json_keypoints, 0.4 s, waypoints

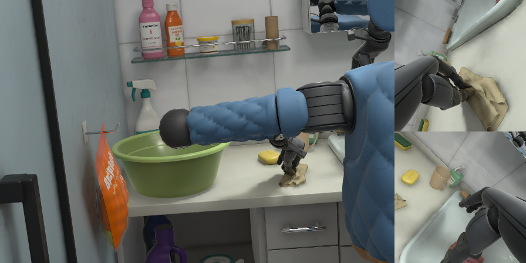R 463 10 255, 0 0 -100, 100 0 0, 96, tips 17 -13 122, 29 106 124, 6 107 125, -18 107 121. L 493 232 37, 43 16 -89, -67 72 -20, 0, tips 20 -50 122, 25 -66 124, 6 -52 127, -13 -54 121. Camera -1225 650 567, 97 -10 -22, -12 -99 -8
{"right": {"points": [463.0, 9.8, 375.0, 404.8, 9.6, 255.1, 520.8, 9.6, 254.9], "thumb": [16.8, -12.7, 121.9], "index": [29.1, 105.9, 123.5], "middle": [5.6, 107.0, 124.6], "ring": [-18.0, 106.8, 121.1]}, "left": {"points": [440.4, 213.7, 143.3, 485.9, 239.5, 34.8, 499.3, 225.2, 38.9], "thumb": [20.1, -49.8, 121.7], "index": [25.3, -66.0, 123.5], "middle": [5.6, -52.0, 126.7], "ring": [-13.2, -53.8, 121.3]}}

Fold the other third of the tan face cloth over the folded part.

{"right": {"points": [463.1, 9.7, 374.9, 404.9, 9.5, 255.0, 520.9, 9.5, 254.8]}, "left": {"points": [433.1, 230.0, 148.3, 470.6, 249.3, 35.5, 481.1, 232.4, 37.8], "thumb": [19.1, -61.0, 116.4], "index": [25.2, -63.1, 122.3], "middle": [5.6, -41.3, 121.2], "ring": [-13.3, -53.8, 121.3]}}
